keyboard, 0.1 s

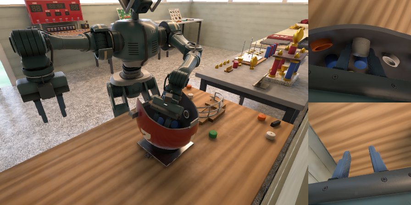R -298 299 428, -1 100 0, 81 1 59, 40. L 11 423 498, -37 83 -42, -84 -11 53, 34. Base. Camera 556, 0 51 86, 100 0 0

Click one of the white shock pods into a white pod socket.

L> d2 w4 x33 B 0 0 -0.1
